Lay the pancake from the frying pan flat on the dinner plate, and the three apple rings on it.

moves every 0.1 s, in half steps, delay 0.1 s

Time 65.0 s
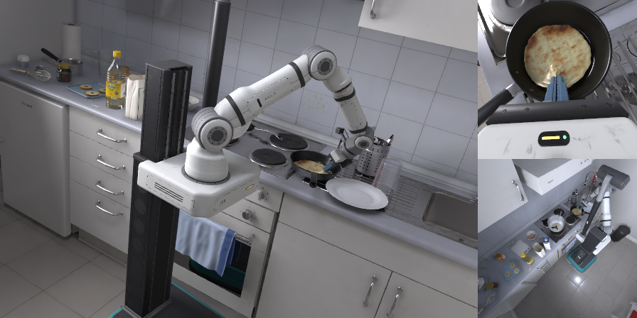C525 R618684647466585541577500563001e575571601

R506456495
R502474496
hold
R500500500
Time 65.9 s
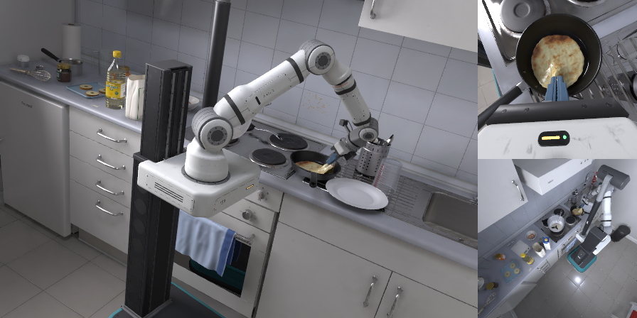C525 R620676645466584542577500563001e573568598

R536492456508500506500
R536496453507500505500
R538502455505500503500
R539506453505500506500
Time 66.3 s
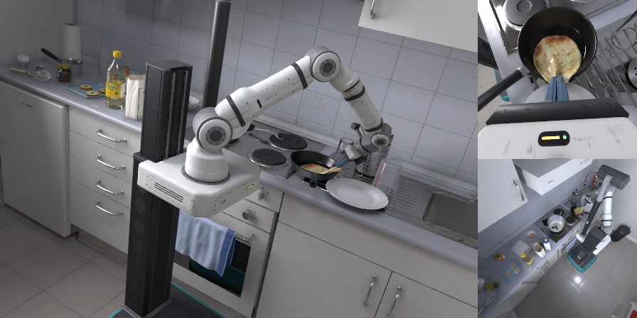C525 R628675635463581546577500564001e579572591

R539508453505500506500
R539506451505500503500
R539504451504500502500
R538502452503500503500
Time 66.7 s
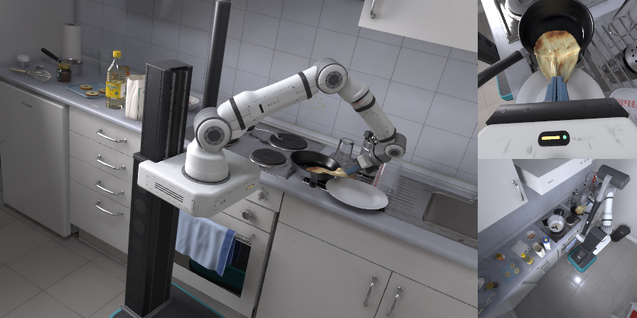C525 R636676626460578549577500564001e583578587

R539500453503500503500
R539500451503500503500
R539500451504500502500
R539504453
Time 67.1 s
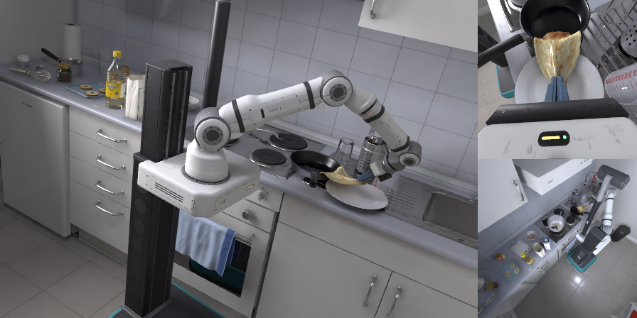C525 R646676614458575550577500564001e589589579

R536510456501500502500
R531520460501500502500
R528530465
R523536472
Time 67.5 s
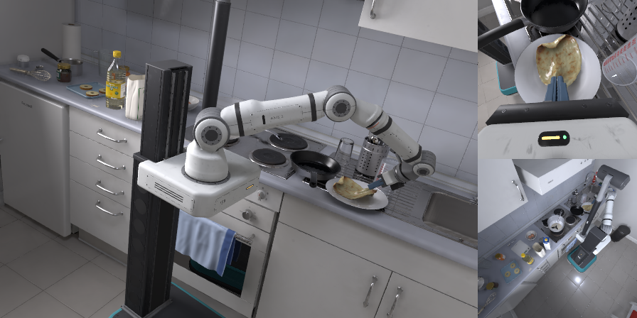C525 R653680605458574552577500563001e594599574

R519538479
R513536484
R505532490
R500522497
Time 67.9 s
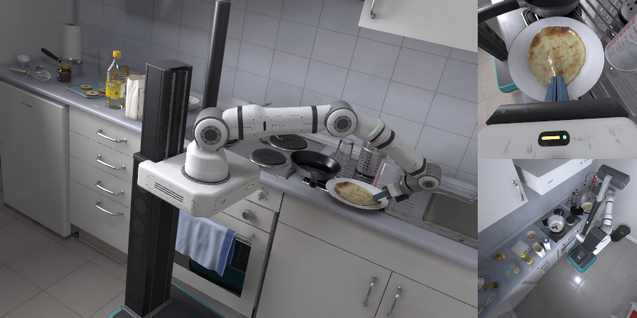C525 R657687600457574552577500563001e596608572

R500510500
hold
hold
hold
R500500500500500500540
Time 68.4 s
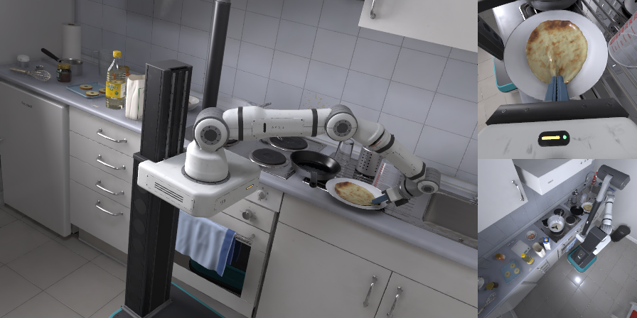C525 R657689600458574552577500563001e597609572

R500500500500500500540
R500500500500500500540
R500502500500500500533
hold
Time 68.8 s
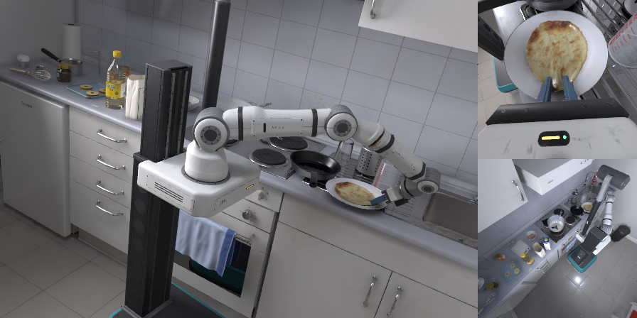C525 R657689600457574552577500564026e597609572

hold
hold
R502504499
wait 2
R509476489
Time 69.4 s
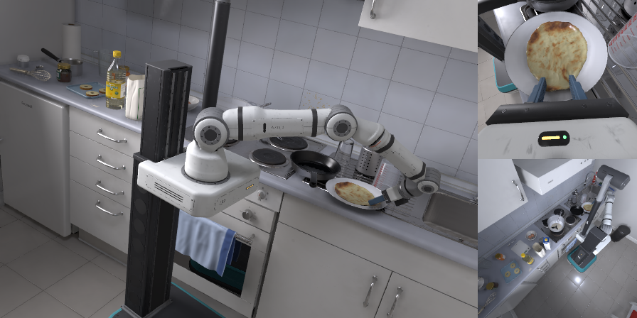C525 R657689600457574552577500564045e597609572

R514448483
R501430489499508498500
R477430504500516500500
R449446520501524502500
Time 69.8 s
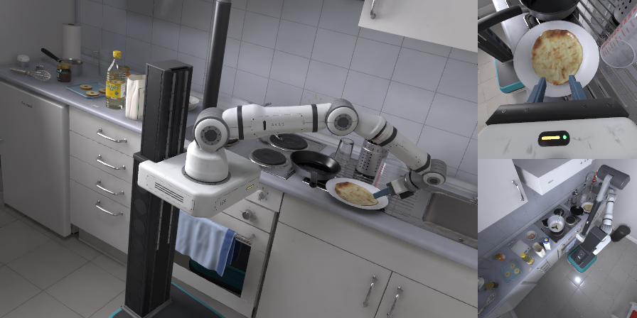C525 R657678598460574553580500560046e595604571

R428470530501530502503
R416484535500534500500
R415490536500536500500
R416494537501536502500
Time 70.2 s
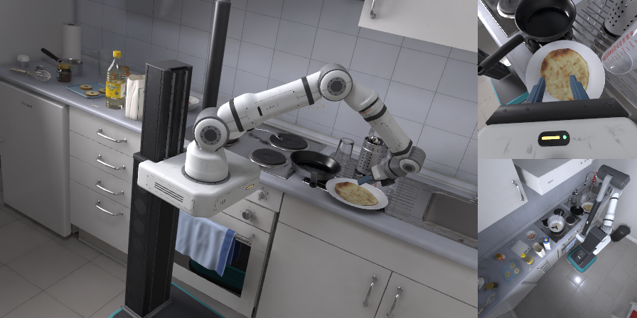C525 R642672605473574562592499540049e584578571

R418496536501536502500
R418496533501536502500
R416496535501534502500
R418498533501534502500
